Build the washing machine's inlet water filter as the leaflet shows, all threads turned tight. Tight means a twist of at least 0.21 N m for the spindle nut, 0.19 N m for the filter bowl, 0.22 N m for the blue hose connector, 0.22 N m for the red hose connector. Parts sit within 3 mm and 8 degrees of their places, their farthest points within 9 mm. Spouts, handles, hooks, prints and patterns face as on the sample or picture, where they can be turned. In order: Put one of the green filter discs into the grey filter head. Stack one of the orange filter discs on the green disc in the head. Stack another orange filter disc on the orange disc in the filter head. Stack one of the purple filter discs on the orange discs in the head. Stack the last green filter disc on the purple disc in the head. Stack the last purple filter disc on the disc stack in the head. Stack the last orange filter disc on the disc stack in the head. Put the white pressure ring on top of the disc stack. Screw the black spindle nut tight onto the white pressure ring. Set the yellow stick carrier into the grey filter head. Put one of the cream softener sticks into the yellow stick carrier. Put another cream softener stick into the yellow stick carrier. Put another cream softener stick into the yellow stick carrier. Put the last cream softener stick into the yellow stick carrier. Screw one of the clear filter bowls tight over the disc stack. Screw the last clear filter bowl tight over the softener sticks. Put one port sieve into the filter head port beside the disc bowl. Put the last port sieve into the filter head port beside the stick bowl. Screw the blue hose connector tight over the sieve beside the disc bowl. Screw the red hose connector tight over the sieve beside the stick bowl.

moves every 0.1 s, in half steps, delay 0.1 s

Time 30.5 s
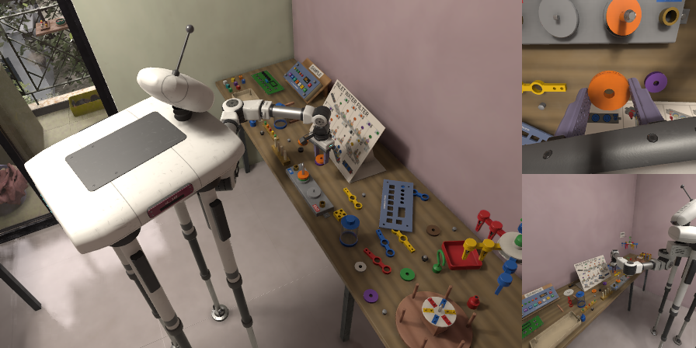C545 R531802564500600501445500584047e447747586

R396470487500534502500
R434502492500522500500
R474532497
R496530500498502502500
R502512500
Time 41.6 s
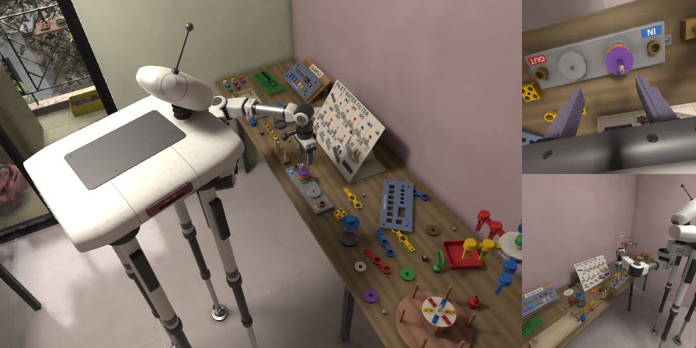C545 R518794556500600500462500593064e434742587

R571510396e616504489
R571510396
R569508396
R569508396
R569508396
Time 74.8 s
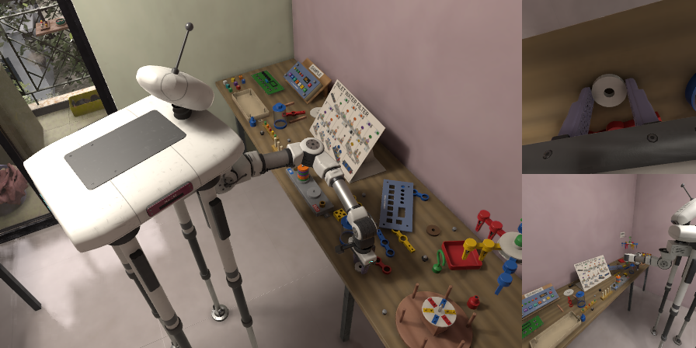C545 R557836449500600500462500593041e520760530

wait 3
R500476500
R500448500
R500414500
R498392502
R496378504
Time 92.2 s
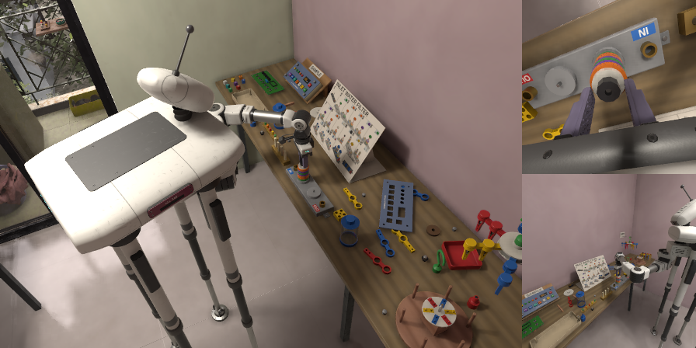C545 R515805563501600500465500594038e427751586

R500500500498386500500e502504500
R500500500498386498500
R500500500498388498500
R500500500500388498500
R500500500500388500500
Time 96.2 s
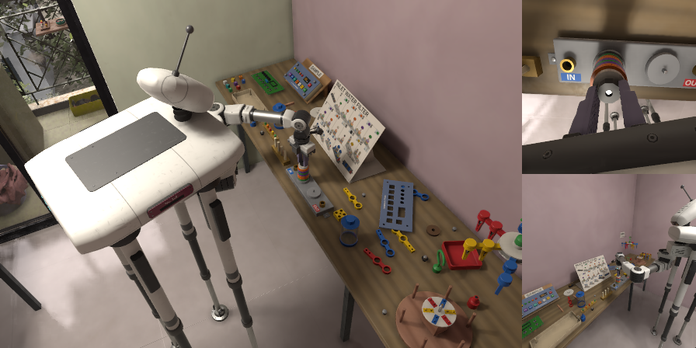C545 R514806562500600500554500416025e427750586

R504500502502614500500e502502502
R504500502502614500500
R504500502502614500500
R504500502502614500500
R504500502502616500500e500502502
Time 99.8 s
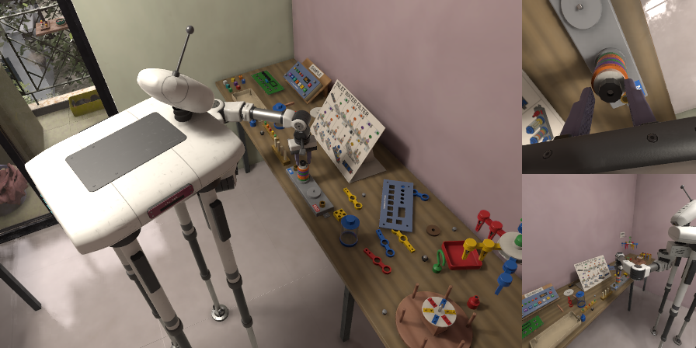C545 R515806563501600500404501473038e427746586

R500500500498388500500
R500500500498388498500
R500500500500388498500
R500500500500388500500
R500500500498386498500
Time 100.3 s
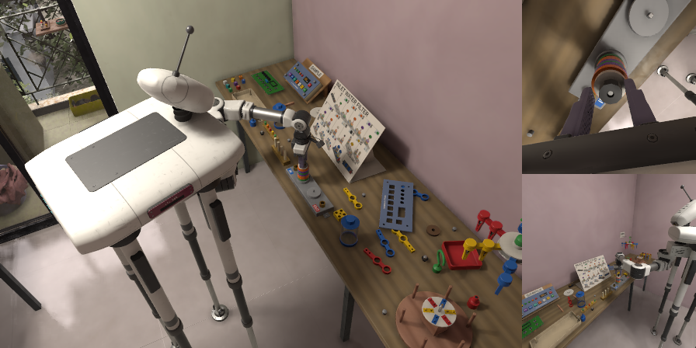C545 R515806563500600501476501403038e427743586

R500500500498386498500e498562504
R500500500498388500500
R500502500498388500500
R500500500500388500500
R500498500500388498500e500504500
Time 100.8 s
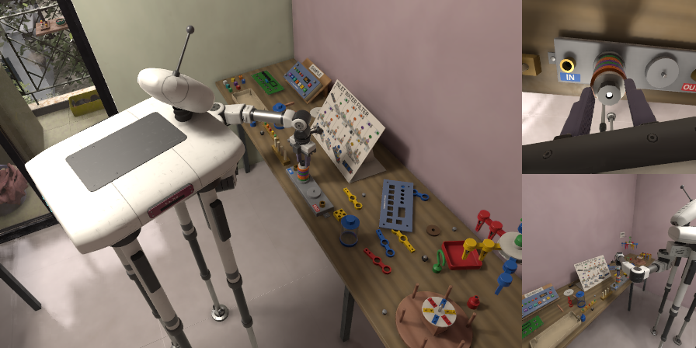C545 R515806563500600500573500432038e427750586

R500500500500388498500
R500500500498388500500
R500500500498388500500
R500500500500388498500e502502502
R500500500500394498500
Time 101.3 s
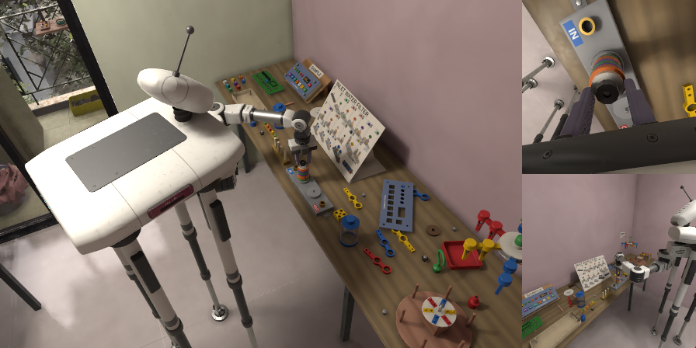C545 R515806563501600500595499530038e427750586

R500500500498434500500
R500500500500476500480
hold
hold
hold
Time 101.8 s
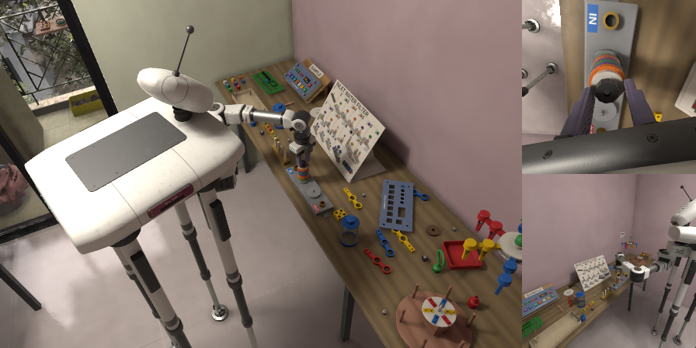C545 R515806563501600501576499565037e427750586

hold
hold
R502500502500508500500
R502500502500548500500
R502500502502590500490
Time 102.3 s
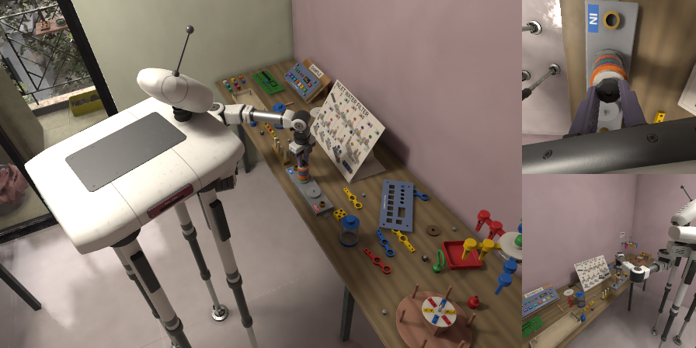C545 R514806562500600500580500560025e427750586

R502500504502608500500
R504500504502614500500e502504502
R504500504502614500500
R504500504502614500500
R504500504502614500500
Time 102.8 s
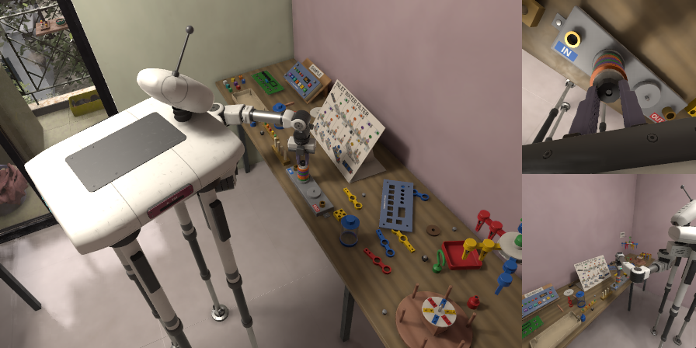C545 R514806562500600499593499464025e427751586

R504500504504614500500
R504500504504614500500e502502502
R504500502504614500500
R504500502502614500500
R504500502502614500500
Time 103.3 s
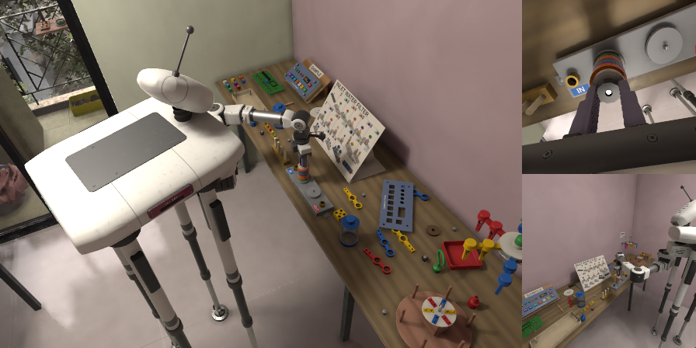C545 R514806562500600500514500401025e427751586

R504500502502614500500
R504500502502616500500
R504500502502616500500
R504500502502614500500
R504500502502614500500
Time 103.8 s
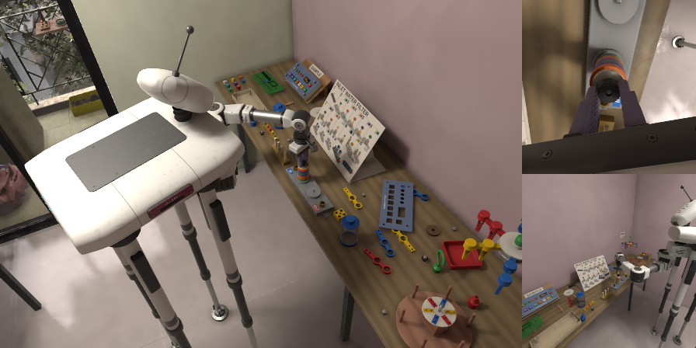C545 R514806562500600499421500439025e427750586

R504500500502614500500
R504500500502614498500
R504500500502614498500
R504500500502614500500
R504500500502616500500
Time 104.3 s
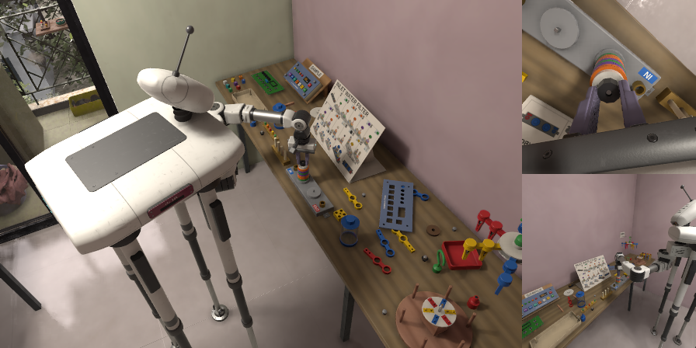C545 R514806563500600499408500539025e427749586

R504500500502616500500
R502500502502614500500
R502500502502614500500
R502500502504606500500
R502500502504568498500
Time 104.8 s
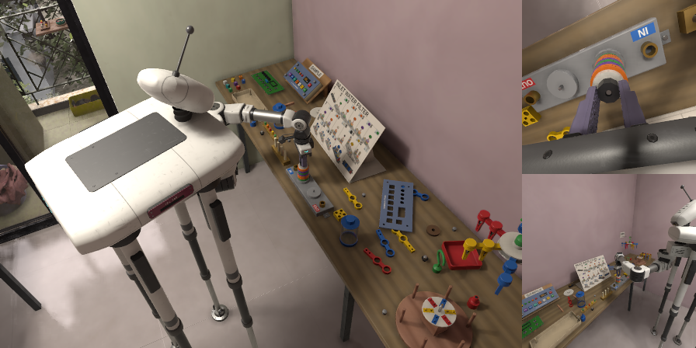C545 R514806562500600499488501599025e427749586

Re502518500
Re504516502
hold
R502500502502500500513
hold
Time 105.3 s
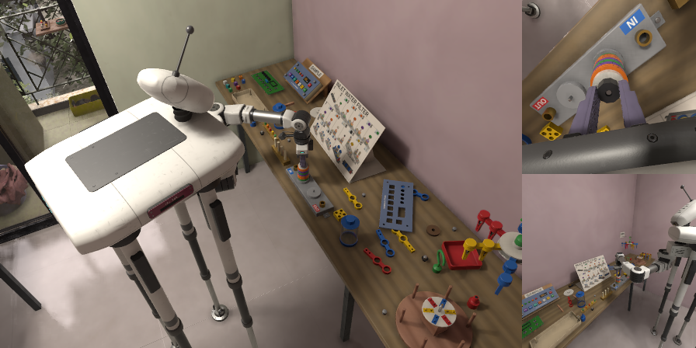C545 R514806562500600500508500600025e427750586

hold
hold
R500500500500494500500
R500500500500454500500
R500500500500412498500
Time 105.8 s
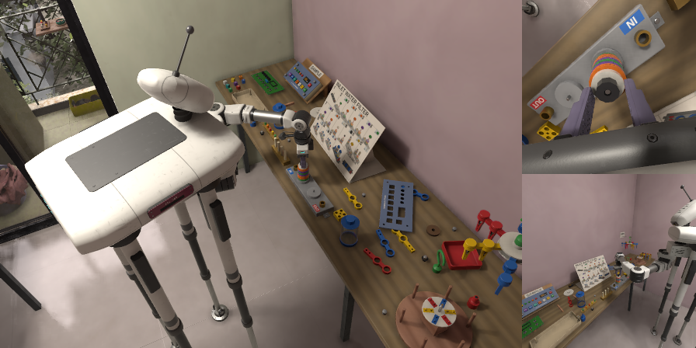C545 R515806563500600500502500600038e427750586

R500500500498392498500
R500500500498388498500
R500500500498388500500
R500500500498388500500
R500500500500386498500
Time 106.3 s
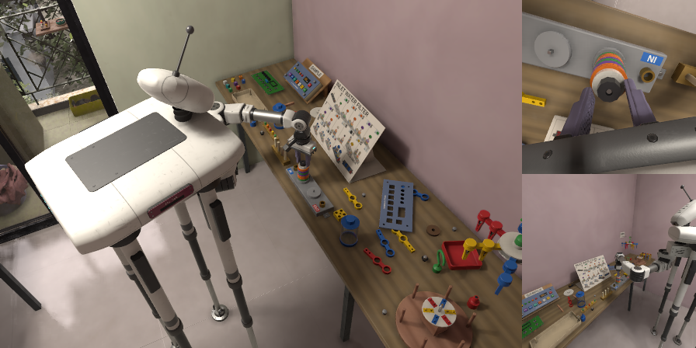C545 R515806563500600500416500555038e427749586

R500500500500386498500
R500500500498388498500
R500500500498388498500
R500500500498388500500
R500500500498388500500
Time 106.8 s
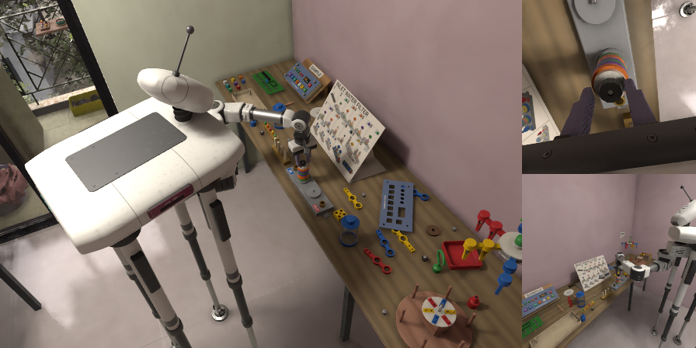C545 R515806563501600500411501454038e427747586

R500500500500388498500
R500500500500388498500
R500500500498388498500
R500500500498386498500
R500500500498386500500
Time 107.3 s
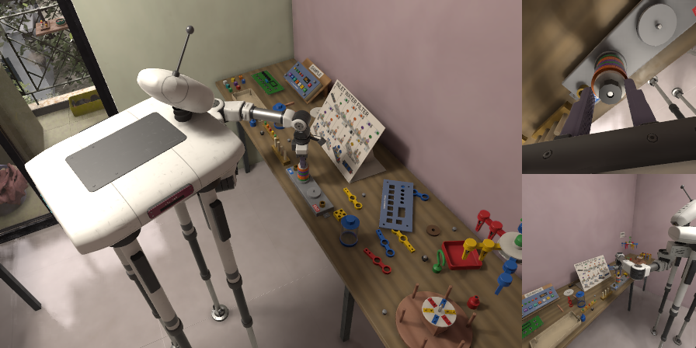C545 R515806563501600500497500400038e427745586

R500500500498388500500
R500500500500388498500
R500500500500388498500
R500500500498388500500
R500500500498388500500
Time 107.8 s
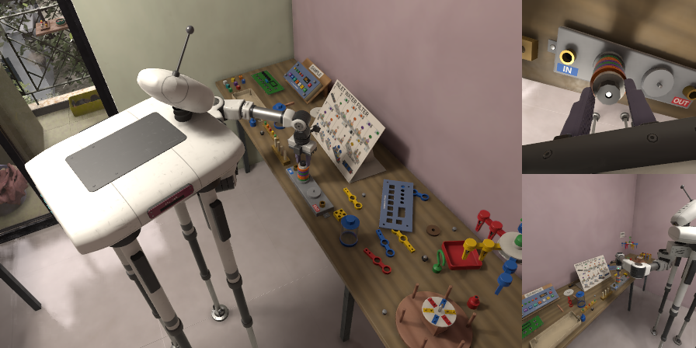C545 R515806563501600500586500448038e427742586

R500500500500388498500
R500500500500388498500
R500500500498388498500
R500500500498394500500
R500500500498434500500
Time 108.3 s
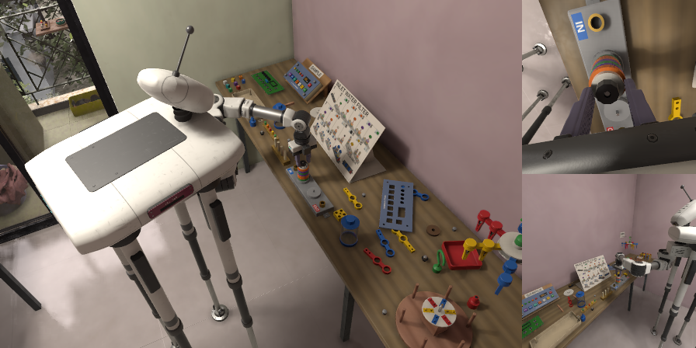C545 R515806563501600500587499548038e427739586

R500500500500476500480
R500500500
hold
hold
hold
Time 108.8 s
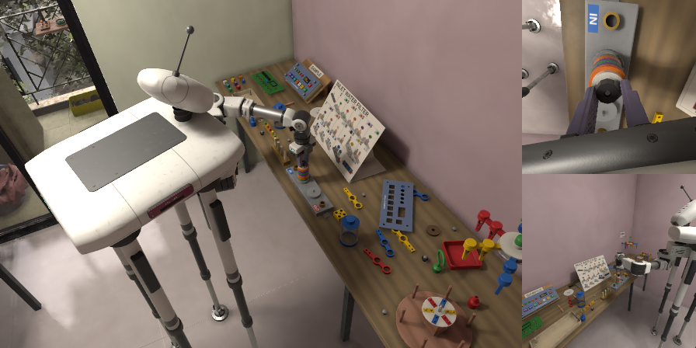C545 R514806562500600500576500565025e428738585

hold
R504500502500508498500
R504500502502548498500
R504500502502590500490
R504500502502610500500
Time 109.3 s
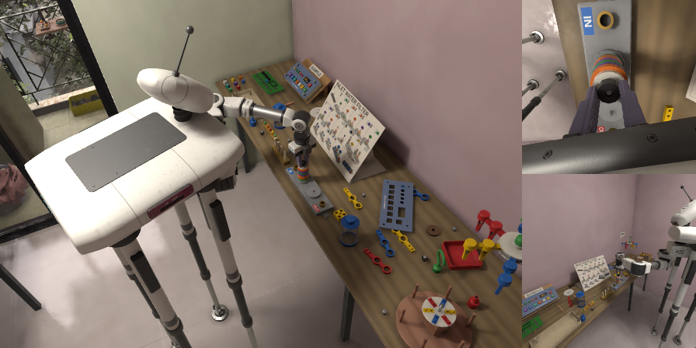C545 R514806562500600500589500545025e427738585

R504500502502614500500
R504500502502614500500
R504500502502614500500
R504500502502614500500
R504500502502614500500
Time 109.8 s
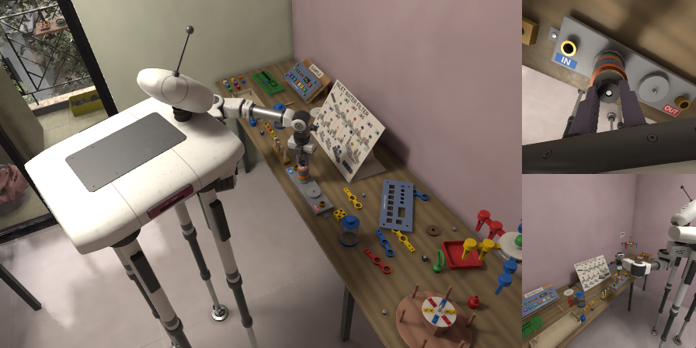C545 R514806562500600500583500445025e427740586

R504500502502614500500
R504500502502614500500
R504500502502616500500
R504500502502616500500
R504500502504614500500
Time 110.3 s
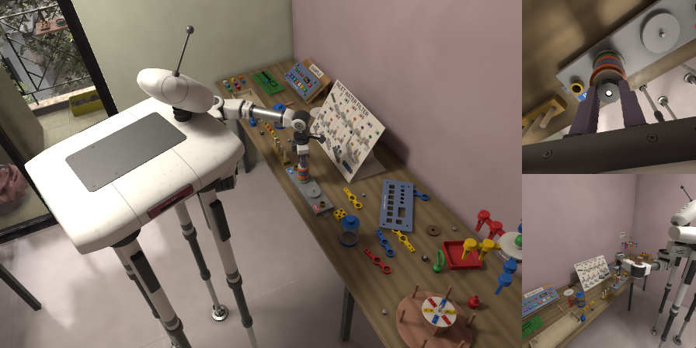C545 R514806562500600499493499400025e427742586

R504500502504614500500
R504500502502614500500
R504500502502614500500
R504500502502614500500
R504500502502616500500
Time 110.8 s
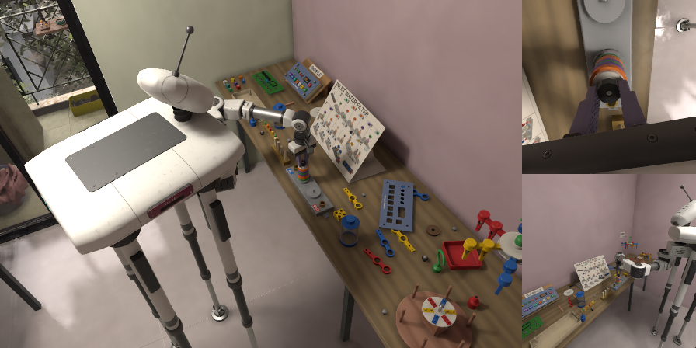C545 R514806562500600500410500457025e427743586

R504500502502616500500
R504500502502614500500
R504500502502614500500
R504500502502614500500
R504500502502614500500
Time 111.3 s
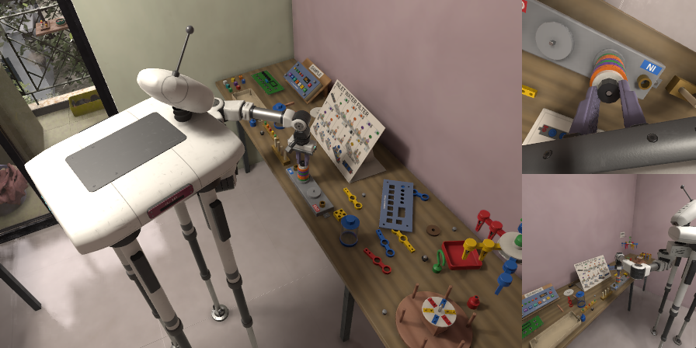C545 R514806562500600499418500558025e427744586

R504500502504614500500
R504500502504614500500
R504500502502606500500
R504500502502568500500
Re500550500
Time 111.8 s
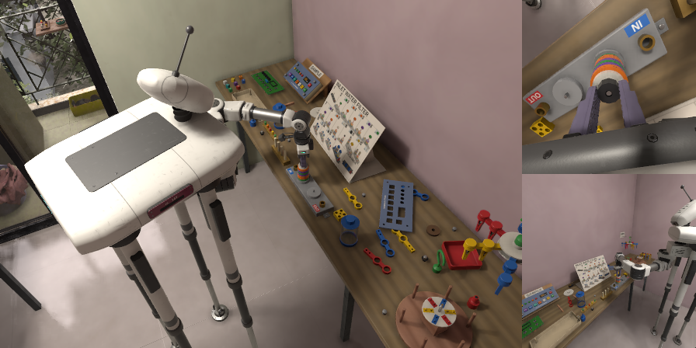C545 R514806562500600499503501600025e427745586

R504500502502506498500
hold
hold
R504500502502500498513
hold
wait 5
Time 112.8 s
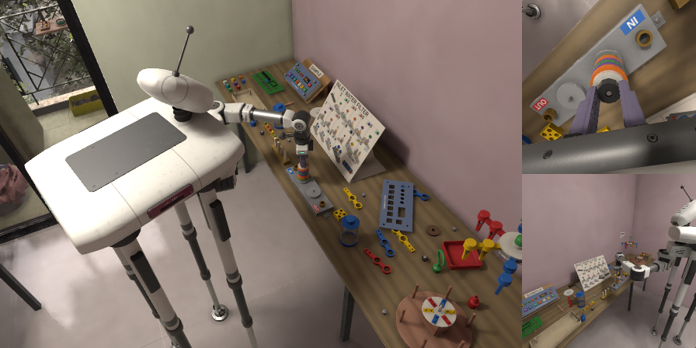C545 R514806562500600499508501600025e427748586

hold
R500500500
hold
R500500500500492500500
R500500500500454500500
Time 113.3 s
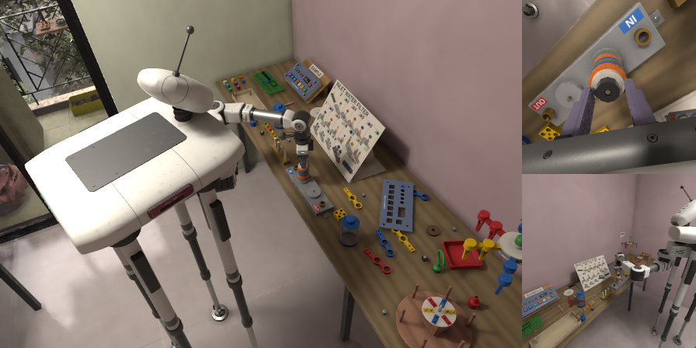C545 R515806563501600500509500600038e427748586

R500500500498412500500
R500500500498392498500
R500500500500388498500
R500500500500388500500
R500500500498388500500
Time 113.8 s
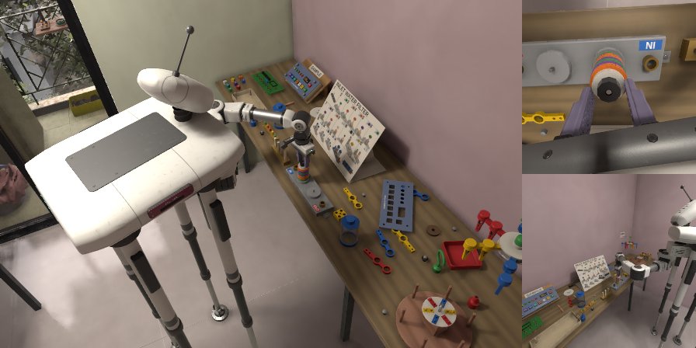C545 R515806563501600500437500578038e427746586

R500500500498388498500
R500500500498386498500
R500500500498386498500
R500500500498388498500
R500500500498388500500
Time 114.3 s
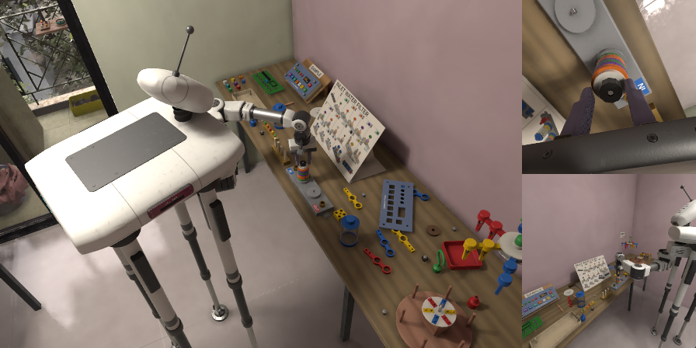C545 R515806563501600500401501483038e427744586

R500500500500388500500
R500500500500388500500
R500500500498388498500
R500500500498388498500
R500500500500388498500
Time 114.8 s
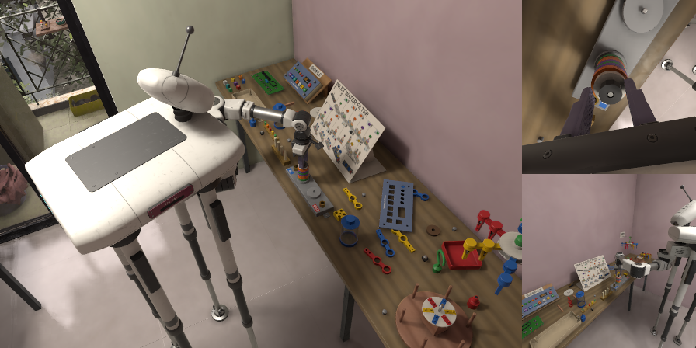C545 R515806563500600500466500406038e427742586

R500498500500388498500
R500498500498388500500
R500500500498386500500
R500502500498386498500
R500500500500388498500
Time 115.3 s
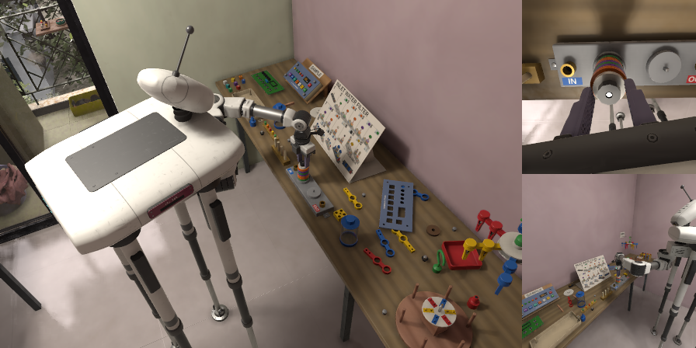C545 R515806563500600500565500424038e428738586

R500500500500388500500
R500500500498388500500
R500500500498388498500
R500500500500388498500e494602510
R500500500500396500500e494636512
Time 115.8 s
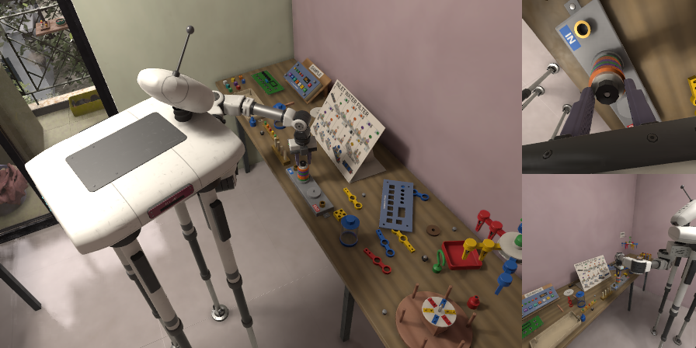C545 R515806563501600500598499519038e428734585

R500504502498430500500
R500502500500474500480
hold
hold
hold
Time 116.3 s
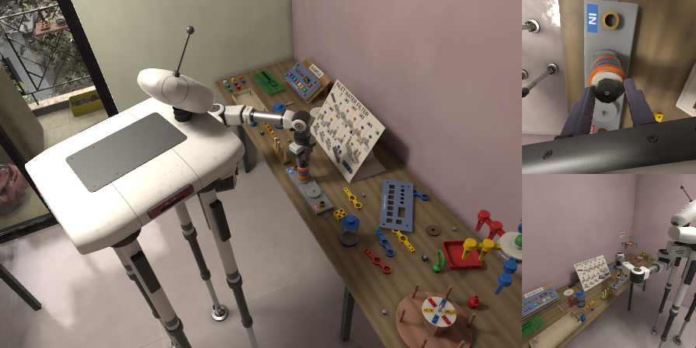C545 R515806562501600500576499564031e427751586

hold
hold
R502500504500508500500
R502500504500546500490
R502500504502590500500
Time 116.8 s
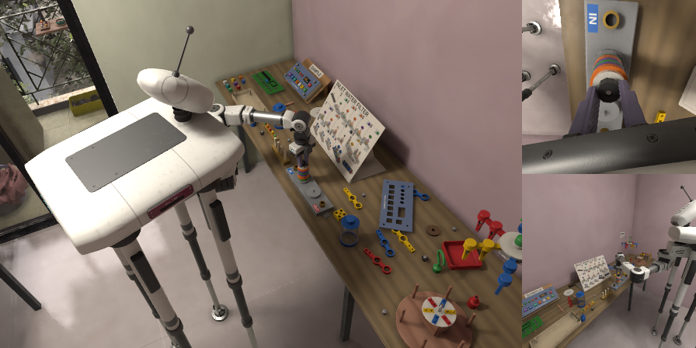C545 R514806562500600500581500559025e427751586

R502500504502610500500
R502500504502614500500
R504500504502614500500
R504500504504614500500
R504500504504614500500e502506500
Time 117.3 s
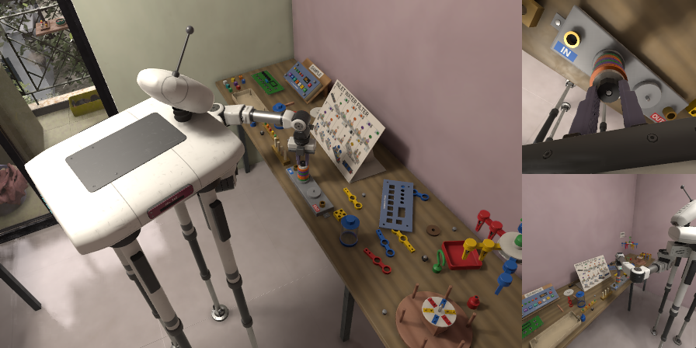C545 R514806562500600499593499463025e427751586

R504500504502614500500
R504500504502614500500
R504500504502614500500
R506500504502614500500
R506500502504614500500
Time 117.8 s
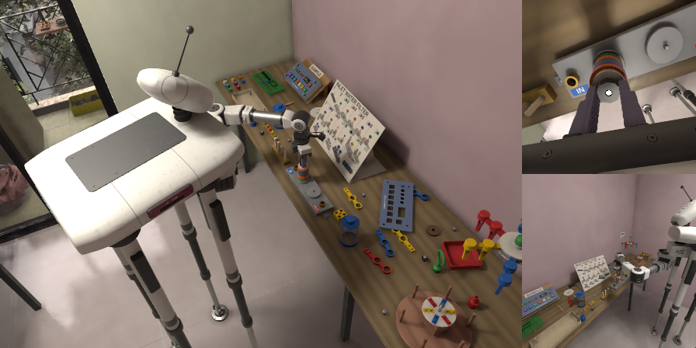C545 R514806562500600499514499401025e427751586

R506500502504614498500
R506500502502614498500
R506500502502614498500
R504500502502614500500
R504500500502616500500
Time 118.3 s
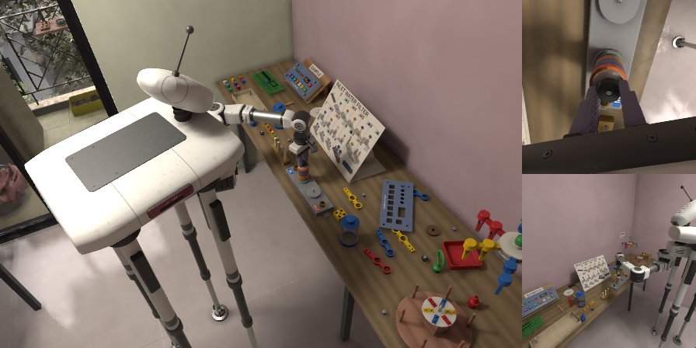C545 R514806563500600500421500439025e427750586

R504500500502616500500
R504500500502614500500
R504500500502614500500
R504500500502614500500
R504500500502614500500
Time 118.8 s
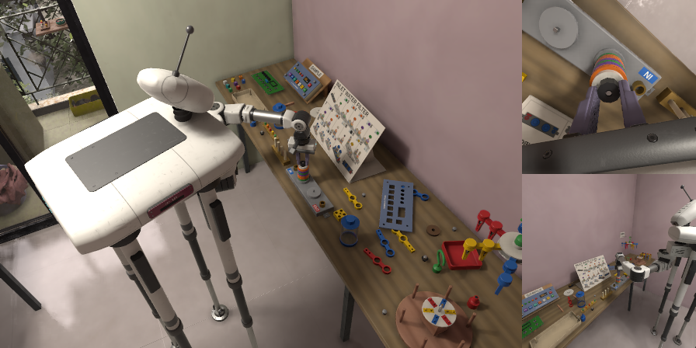C545 R514806563500600500408500539025e427749586

R502500500502614500500
R502500500502616500500
R502500500502616500500
R502500502502606500500
R502500502502566500500
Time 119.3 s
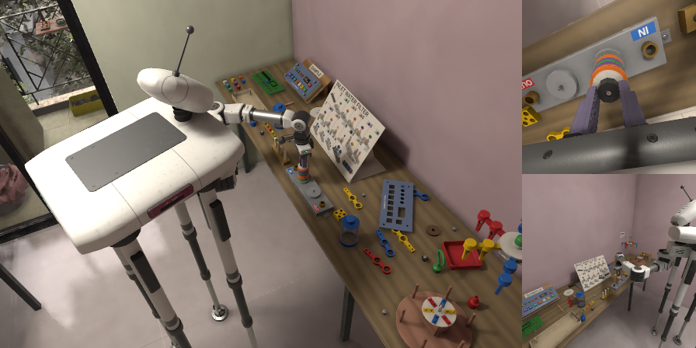C545 R514806562501600499489501599025e427749586

R502500502504524500500
hold
hold
R502500502502500500513
hold
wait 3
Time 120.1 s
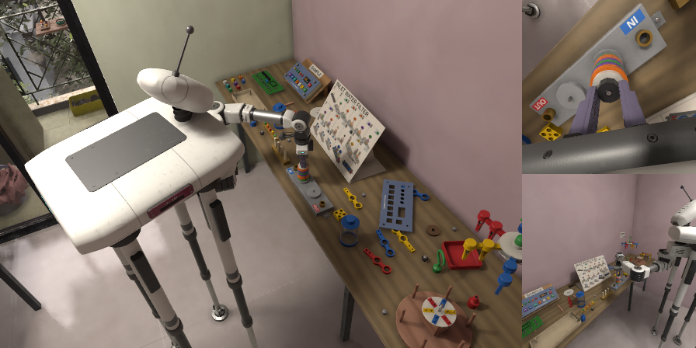C545 R514806562500600500508500600025e427748586

hold
R500500500500478500500
R500500500500436500500
R500500500498406498500
R500500500498396498500
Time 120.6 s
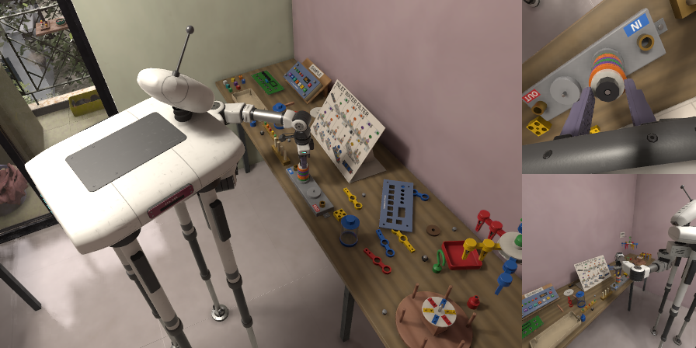C545 R515806563500600500486500599038e428748586

R500500500500418500500
R500500500500460500500
R500500500500490500480
hold
Re498532500
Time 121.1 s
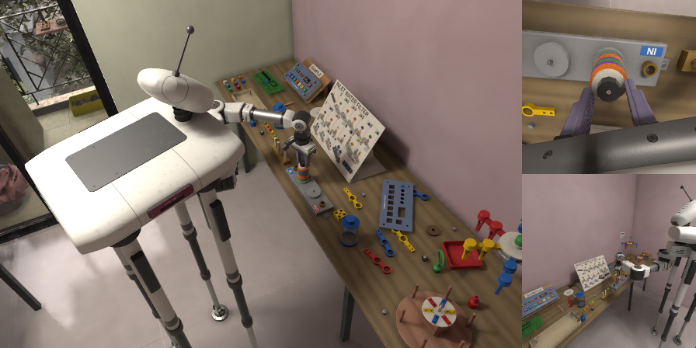C545 R515806563500600500435500576038e427747586

hold
hold
Re498516498
hold
hold
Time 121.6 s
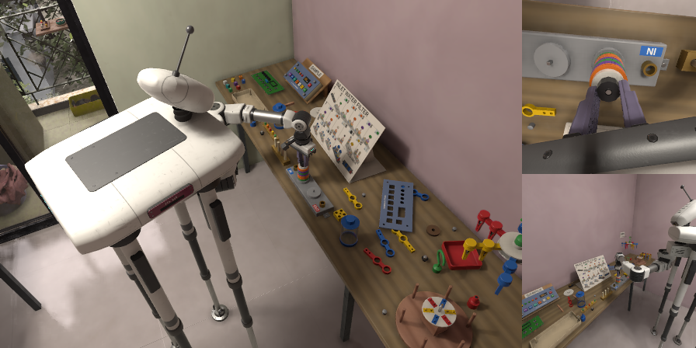C545 R515806563500600500435500576025e427750586

R500500500500510500490
R500500500500524500500
R500500500500534500500
R500500500500536500500
R500500500500528500500
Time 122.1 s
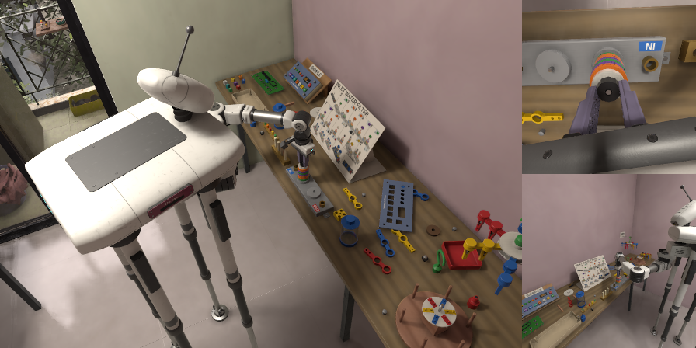C545 R515806563500600500448500585025e427750586

R500500500500516500500
hold
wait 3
R500500500500504500512
hold
R500500500500502500500
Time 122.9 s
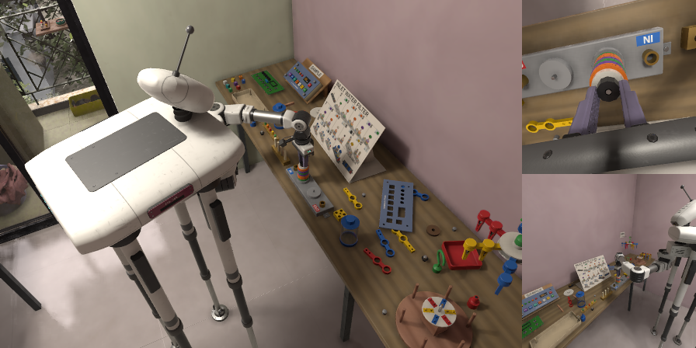C545 R515806563501600500459500591026e427750586

hold
hold
hold
R500488500e502502500
R500466500
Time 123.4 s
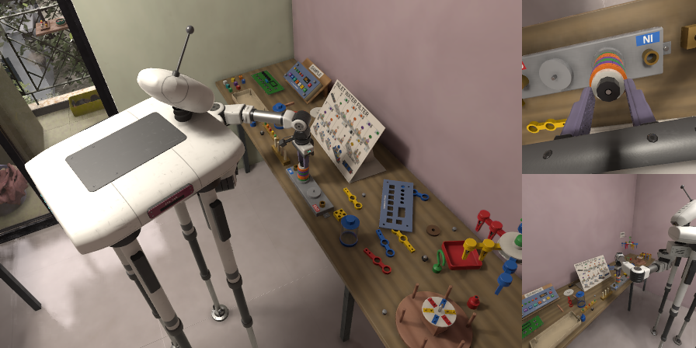C545 R515806563501600500459500591038e427750586

R502452494500488500500
R508448486500464500500
R515464478500440500503
R519490471498424500500
R521508467498416500504
